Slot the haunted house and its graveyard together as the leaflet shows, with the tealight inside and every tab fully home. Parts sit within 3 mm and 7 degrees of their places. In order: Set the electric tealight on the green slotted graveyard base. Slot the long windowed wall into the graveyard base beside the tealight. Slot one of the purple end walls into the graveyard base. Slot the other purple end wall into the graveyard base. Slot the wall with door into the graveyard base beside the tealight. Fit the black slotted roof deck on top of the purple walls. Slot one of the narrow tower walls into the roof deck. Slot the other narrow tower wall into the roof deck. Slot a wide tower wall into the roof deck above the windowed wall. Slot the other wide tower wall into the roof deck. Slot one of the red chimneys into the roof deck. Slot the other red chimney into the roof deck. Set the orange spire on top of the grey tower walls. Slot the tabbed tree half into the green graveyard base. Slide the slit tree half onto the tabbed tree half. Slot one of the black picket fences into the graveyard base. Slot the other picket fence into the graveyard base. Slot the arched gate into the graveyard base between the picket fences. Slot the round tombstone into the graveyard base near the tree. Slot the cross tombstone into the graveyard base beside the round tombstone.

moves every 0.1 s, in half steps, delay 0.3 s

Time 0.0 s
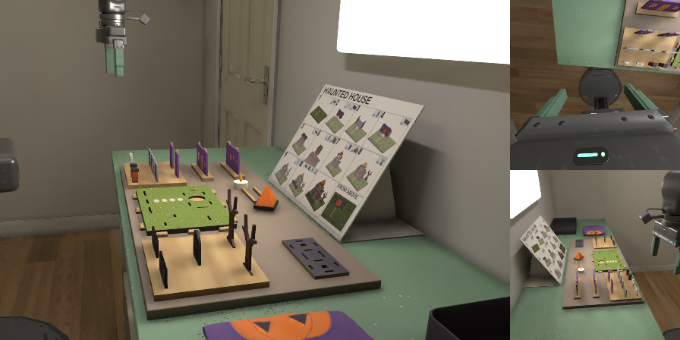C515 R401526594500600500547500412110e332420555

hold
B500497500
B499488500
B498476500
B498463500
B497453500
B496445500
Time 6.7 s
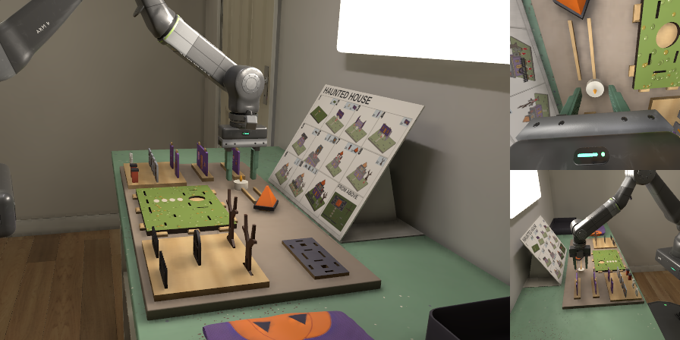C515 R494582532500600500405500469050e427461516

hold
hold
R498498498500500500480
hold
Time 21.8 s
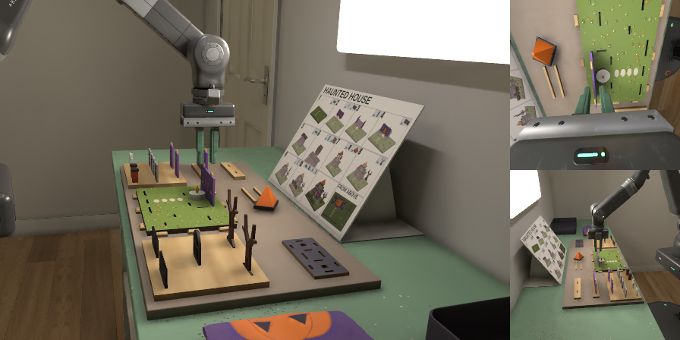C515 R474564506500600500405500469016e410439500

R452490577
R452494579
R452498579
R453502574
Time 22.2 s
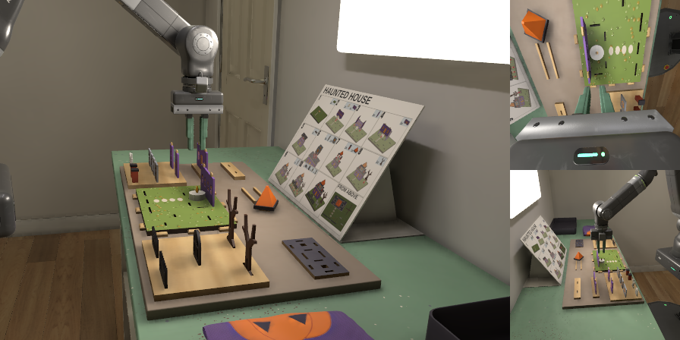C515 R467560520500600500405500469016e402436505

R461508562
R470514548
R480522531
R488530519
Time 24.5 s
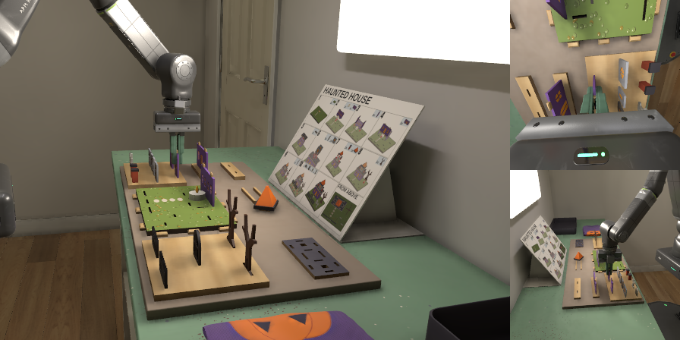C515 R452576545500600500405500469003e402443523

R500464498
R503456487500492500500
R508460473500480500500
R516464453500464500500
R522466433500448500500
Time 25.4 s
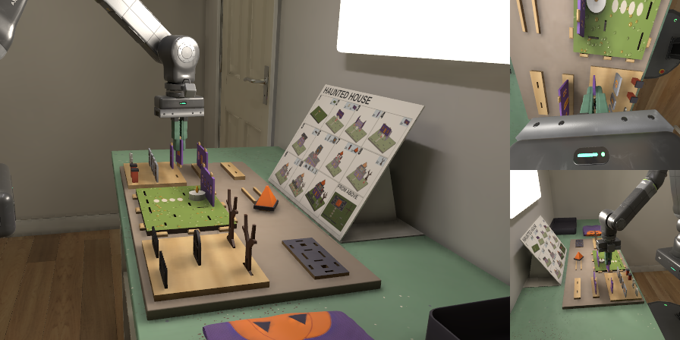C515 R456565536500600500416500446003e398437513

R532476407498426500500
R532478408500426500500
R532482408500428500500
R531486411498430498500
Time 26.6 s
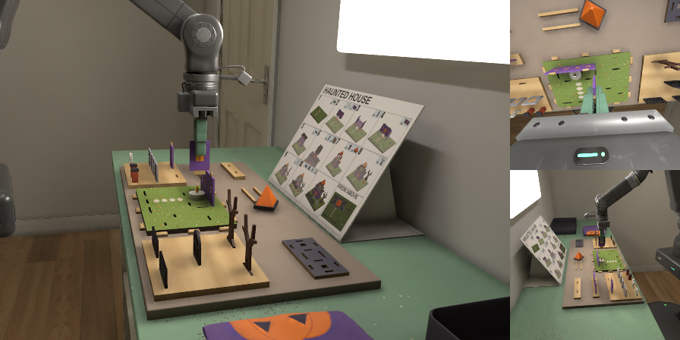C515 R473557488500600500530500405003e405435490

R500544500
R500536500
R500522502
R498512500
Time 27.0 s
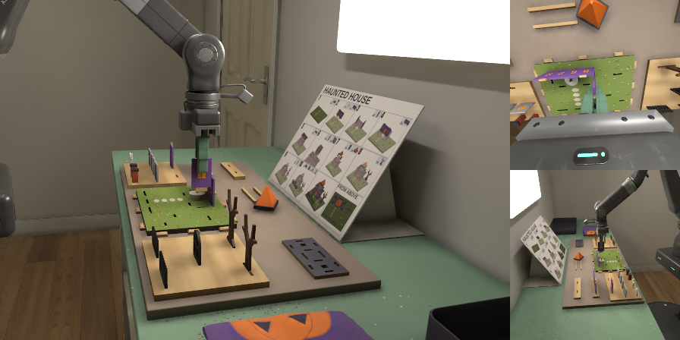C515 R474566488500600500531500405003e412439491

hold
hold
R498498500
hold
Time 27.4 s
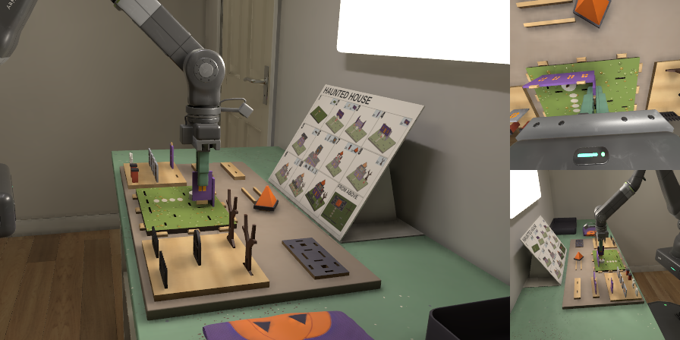C515 R474572488500600500531500405003e416442492

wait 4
R498500502
R501504504
R503506503
R500508502
R498508500
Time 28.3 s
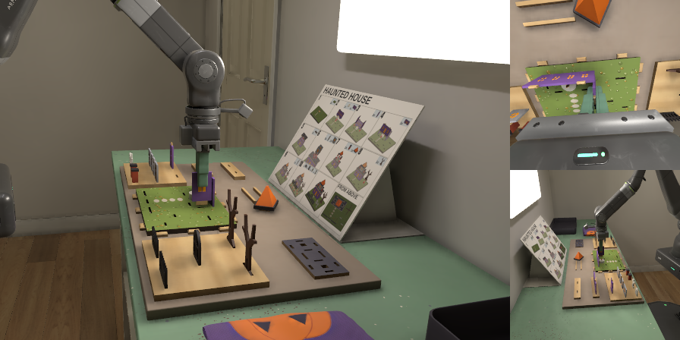C515 R474573488500600500531500405003e416442492

R496510501
R498512500
R498512500
hold
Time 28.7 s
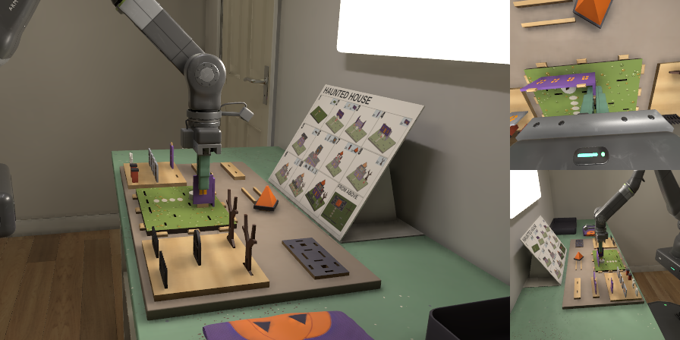C515 R475574488500600500531500405003e417443492

hold
R498500498500500500512
hold
hold
R498500500
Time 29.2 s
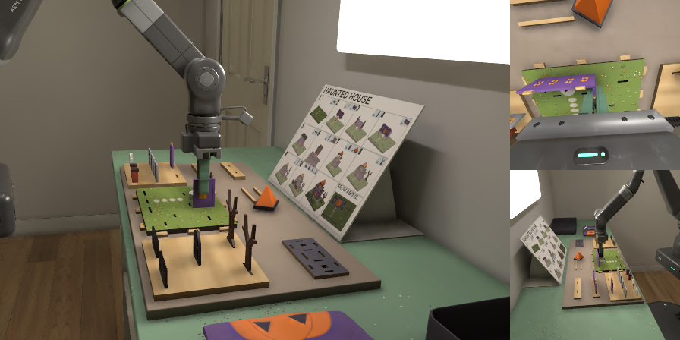C515 R475576488500600500531500405003e418444493

hold
hold
hold
hold
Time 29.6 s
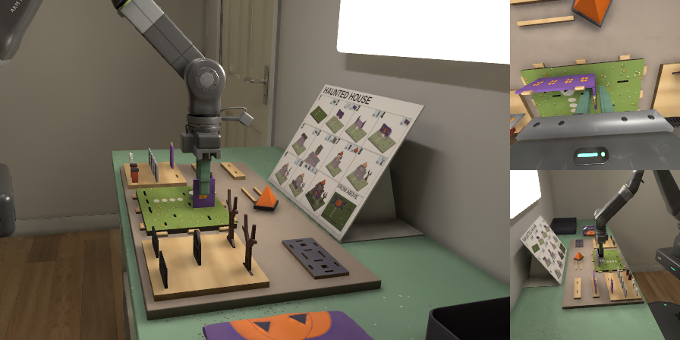C515 R475576488500600500531500405015e418444493

hold
hold
hold
R498480500
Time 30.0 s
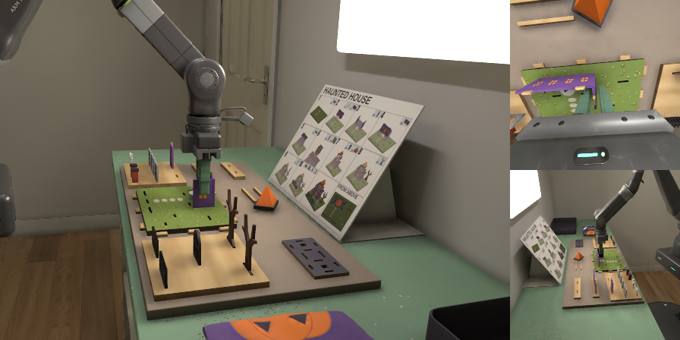C515 R475576488500600500531500405015e418444493

R498458500
R498444500
R496444501
R494450512500506500500
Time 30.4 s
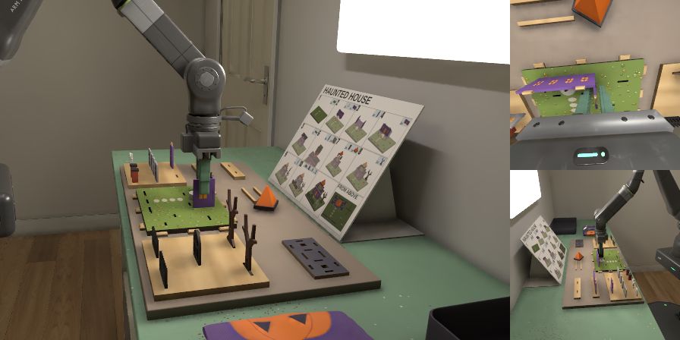C515 R475575488500600500531500405015e418444492

R489458525500514500500
R480466548500528500500
R472472566500538500500
R465480582500546500500
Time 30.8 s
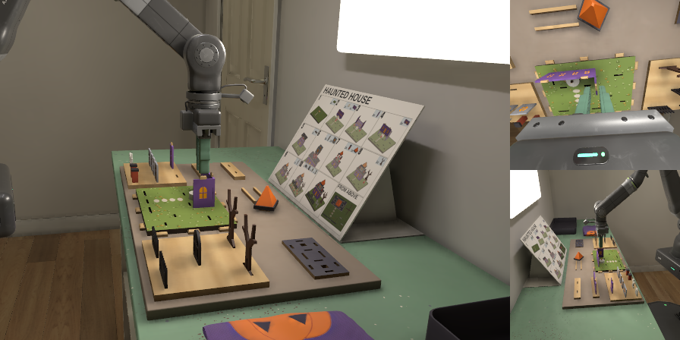C515 R475564489500600500529500404015e410438491

R463484588500552500500
R462488593502554500500
R462490593502554500500
R462494593502554500500
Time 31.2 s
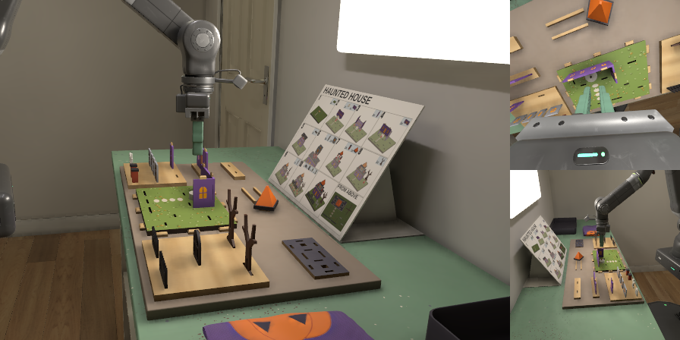C515 R470558502500600499504499400015e403435496

R462496593500554500500
R462498593500554500500
R463500590502554500500
R463504590502554500500
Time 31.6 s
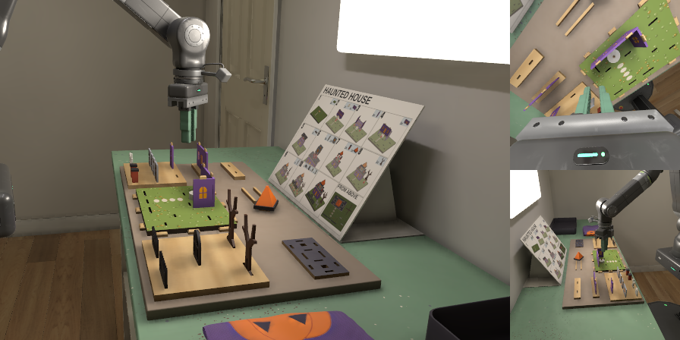C515 R462556522500600500465500406015e397433505

R461506591502554502500
R461508591502554502500
R465512588502554500500
R470516575500546500500
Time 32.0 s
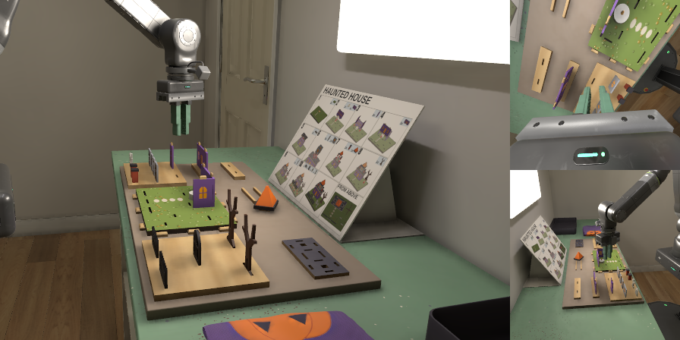C515 R455557542501600499431500427015e393435513

R476520559500534500500
R484528537502522500500
R490534519502514500500
R495544505
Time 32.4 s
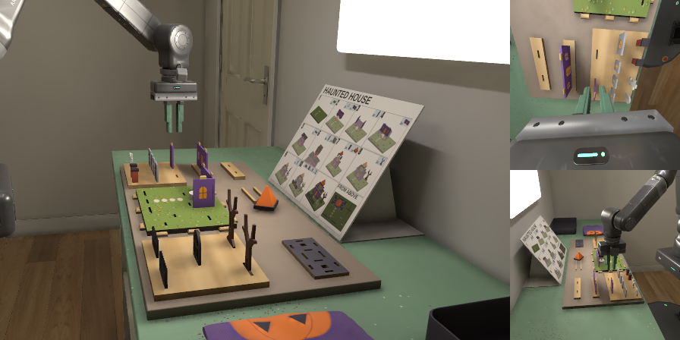C515 R448559561500600499409500458015e391438523

R498550500
R500548498
R500538498
R500522498
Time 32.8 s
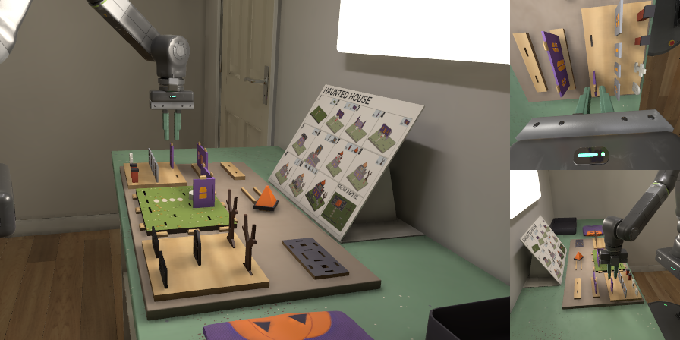C515 R445567567500600500405500469015e393442529

R498512498
hold
hold
hold
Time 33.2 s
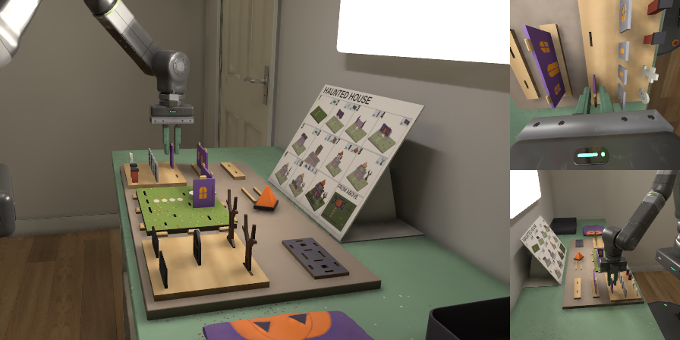C515 R445576567500600500405500469015e396446533

hold
hold
R501498496
hold
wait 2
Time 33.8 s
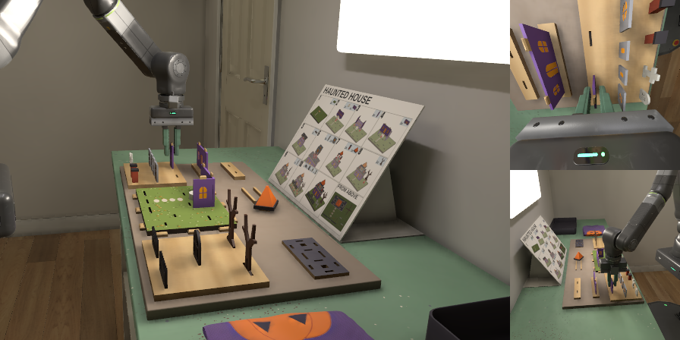C515 R445576567500600500405500469015e396446533

R498498498500500500484
hold
hold
hold
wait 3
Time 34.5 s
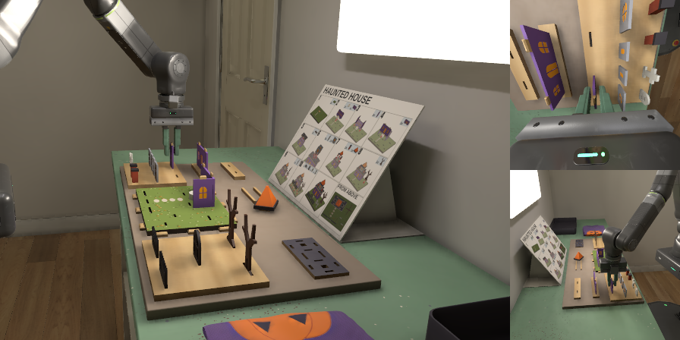C515 R445576567500600500405500469008e396446533

hold
R500480498
R499462496
R503456487500490500500
R510462471500476500500
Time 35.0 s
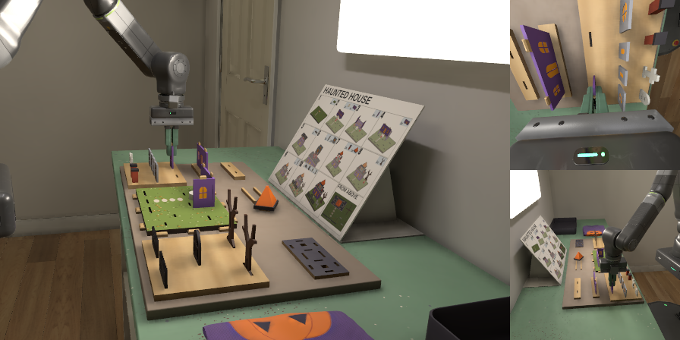C515 R445576567500600500405500469003e396446533

R519464448500456500500
R525466429500438500500
R531468413500424500500
R536470406500416500500
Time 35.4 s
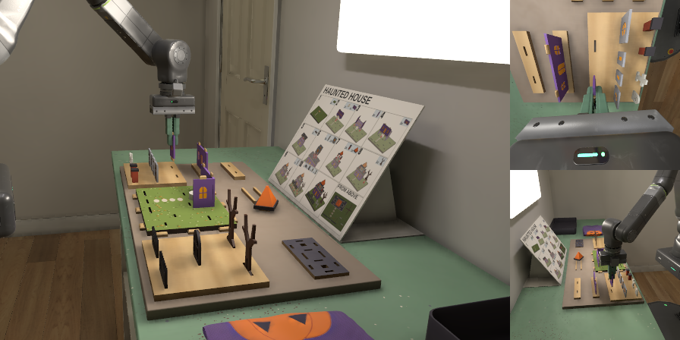C515 R447567563500600500410500457003e394442528

R535474404500414500500
R535476402498412500500
R535480402498412498500
R536484406500414498500
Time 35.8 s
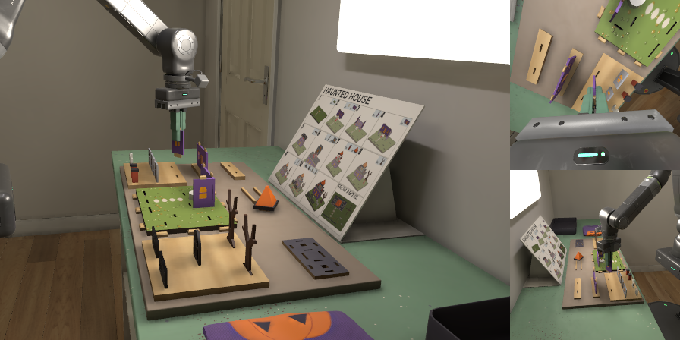C515 R454561544500600501447501415003e395437517

R529490420500426500500
R521494438498444500500
R513502460498462498500
R507510476500478498500
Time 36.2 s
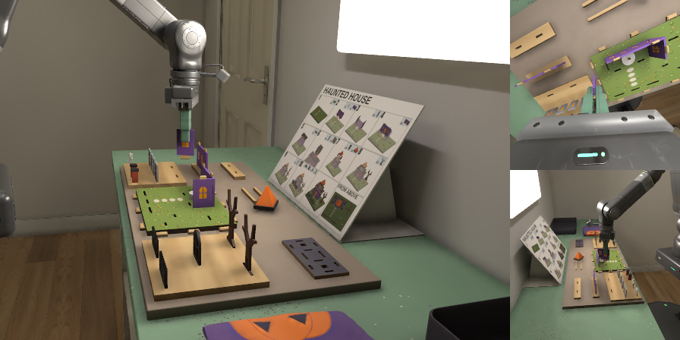C515 R461557524500600501506501400003e397434506

R504524489500490500500
R502534498
R502540502
R500542502
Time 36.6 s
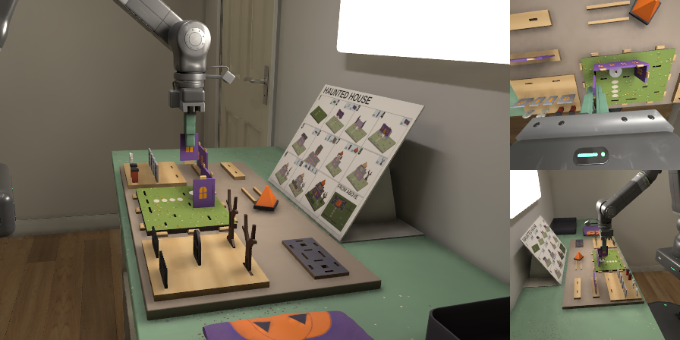C515 R464559516500600500531500405003e400434502

R502540502
R500534500
R500522500
R500512500
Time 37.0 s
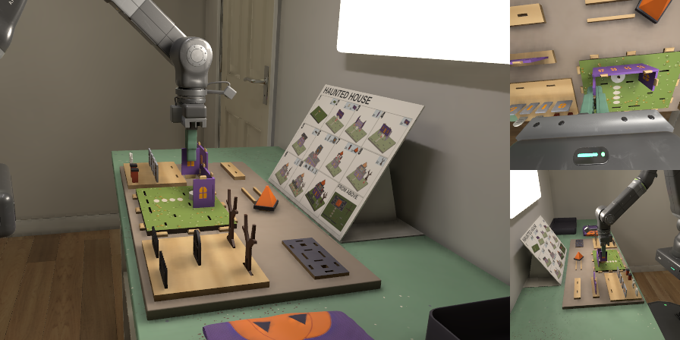C515 R465568516500600500531500405003e405438505

hold
R498500498
hold
hold
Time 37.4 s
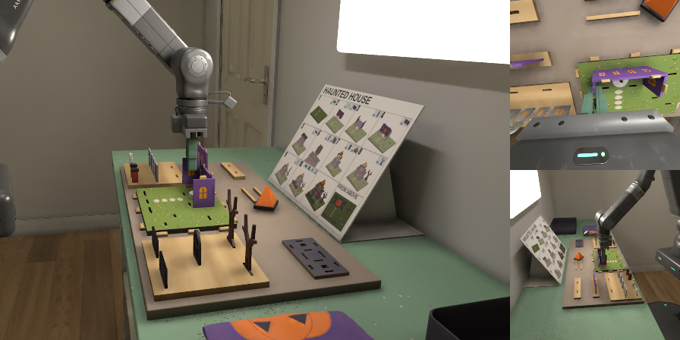C515 R465572517500600500531500405003e409441507

hold
hold
R498498500
hold
R498500500
R498500500
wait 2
R500500500
R502502500
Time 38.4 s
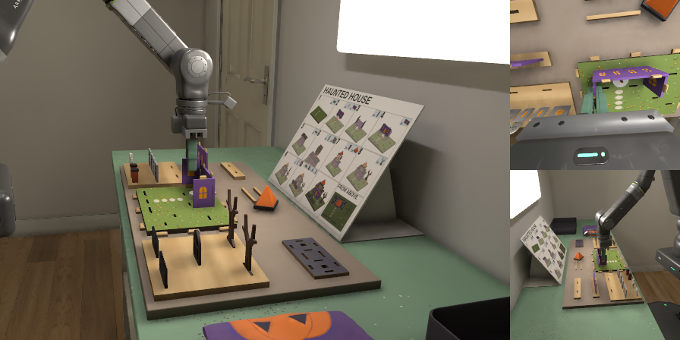C515 R465572517500600500531500405003e409441507

R502506500
R500508500
R498508500
R498508500
R498510500
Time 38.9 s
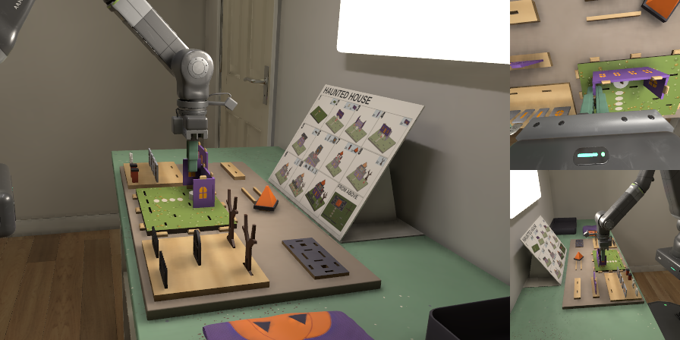C515 R466573517500600500531500405003e409441507

R498510500
R498508498
hold
hold
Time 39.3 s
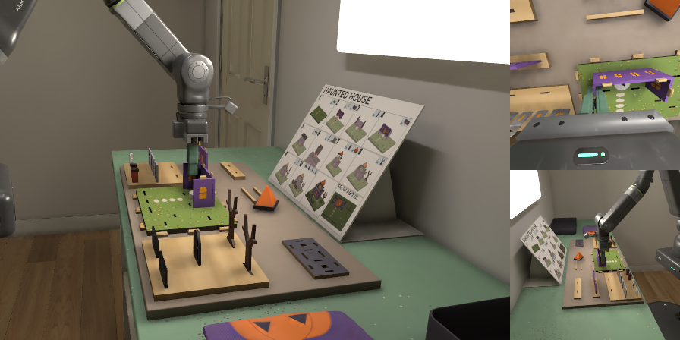C515 R466575517500600500531500405003e411442508

R498500500500500500512
hold
hold
hold
R500500498
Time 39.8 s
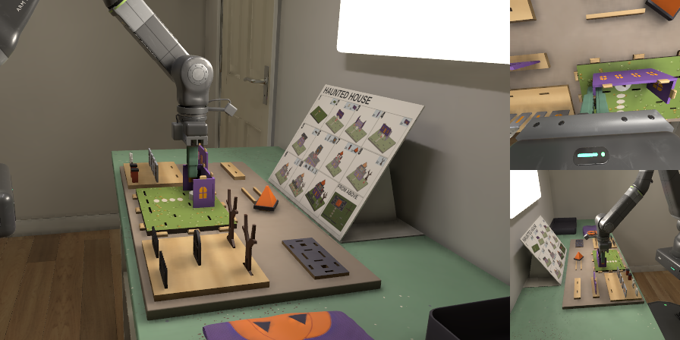C515 R466576517500600500531500405003e411443508

hold
hold
hold
hold
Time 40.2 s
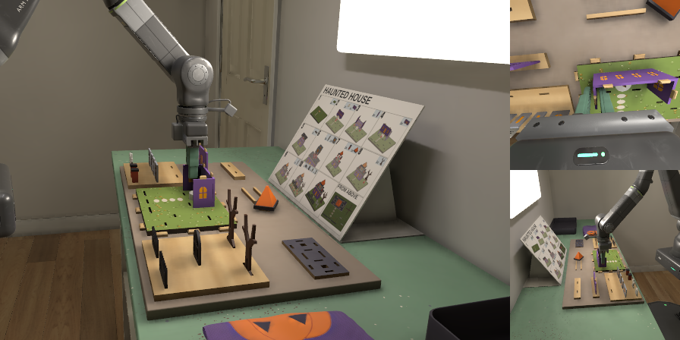C515 R466576517500600500531500405015e411443508

R498480500
R498458500
R498444498
R498444500500502500500
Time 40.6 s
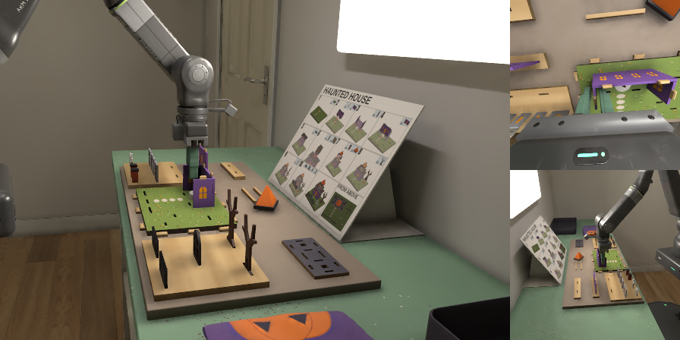C515 R466576517500600500531500405015e411443508

R498454511500510500500
R499464523500524500500
R500474543500544500500
R500482562500562500500
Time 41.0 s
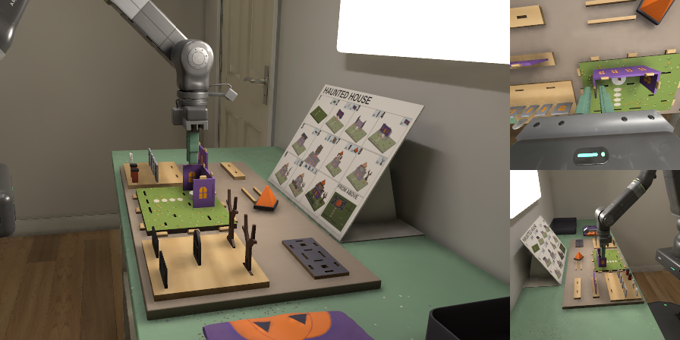C515 R466566517500600500530500405015e405438505

R499490576500574500500
R498494582500582500500
R499498586500588500500
R499502586502588500500
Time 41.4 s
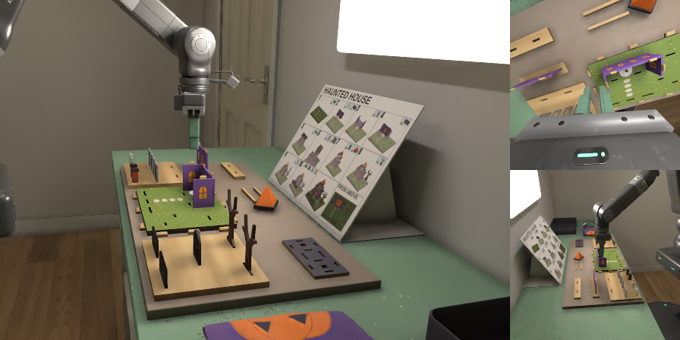C515 R466560526500600500501500400015e402437508

R499508584502588500500
R498510582502586500500
R500514570500574500500
R500518553500556500500
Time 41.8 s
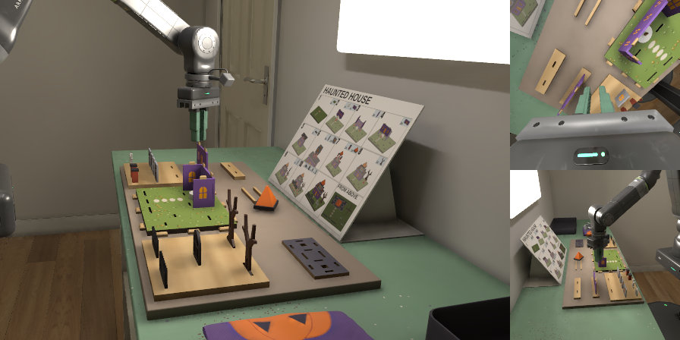C515 R466560544500600499442500418015e402441517

R500522535502538500500
R498526519502522500500
R497530507
R498536500500502500500
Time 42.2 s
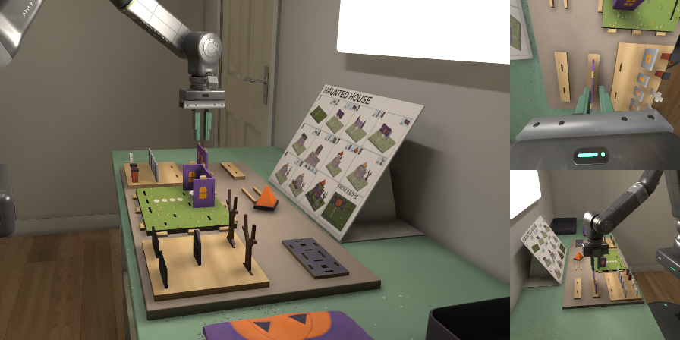C515 R467563559500600499409499459015e404446525

R500536498
R500532498
R500520498
R500510498
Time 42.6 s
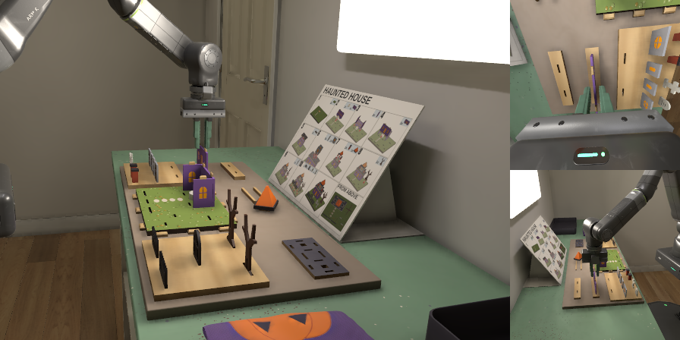C515 R467570562500600500405500469015e406450529

R498504498
hold
hold
R500498498
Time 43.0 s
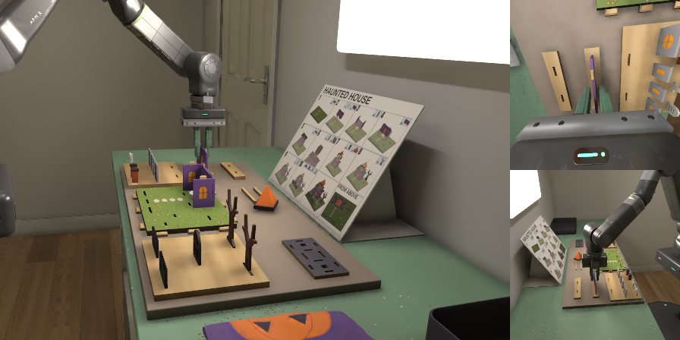C515 R467575562500600500405500469015e408452530

hold
hold
hold
R499498496
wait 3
R500498500502500500484
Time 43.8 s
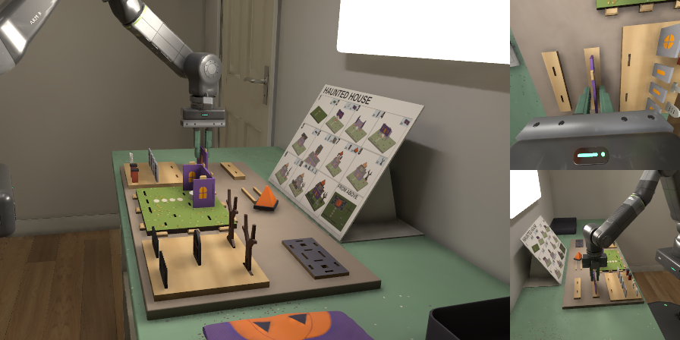C515 R467576562500600500405500469015e408452530

hold
R500500498500500500500
R498500498
hold
hold
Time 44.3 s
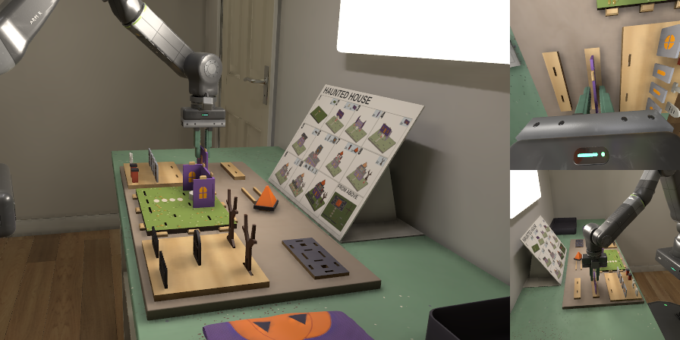C515 R467575562500600500405500469008e408452530

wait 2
R498478498
R499456496
R499438486
R498434472
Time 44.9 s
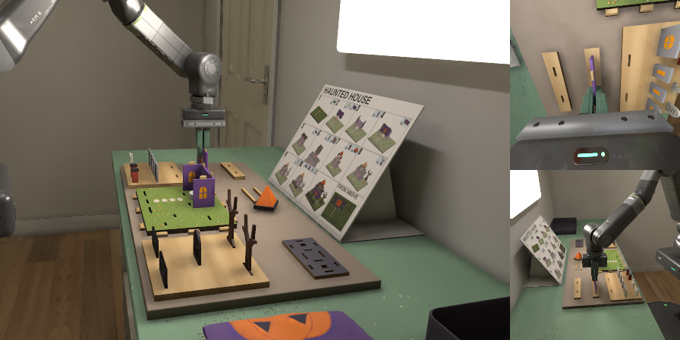C515 R467575562500600500405500469003e408452530

R496438448
R496448427
R496458413
R495464405
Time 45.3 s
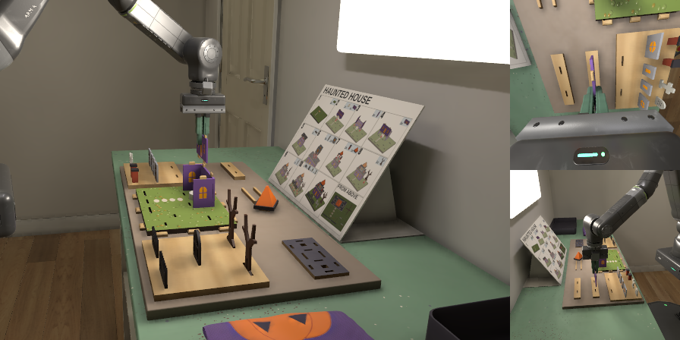C515 R467564559500600500405500469003e404446525

R494472401
R493478399
R494484401
R494486401
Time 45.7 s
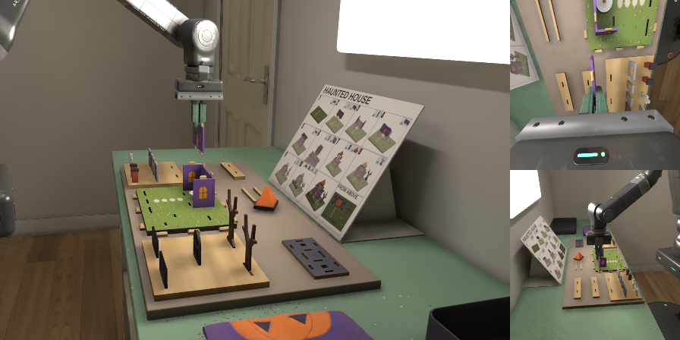C515 R466555542500600500405500469003e400438513

R494492401
R494498403
R496504419
R496508437
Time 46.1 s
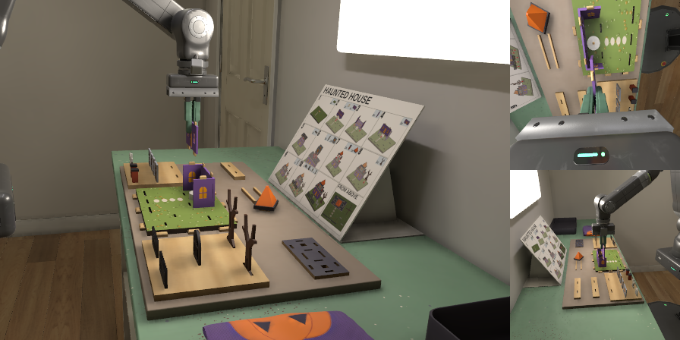C515 R464551521500600500405500469003e396432502

R497516460
R497524476
R498536490
R502546498
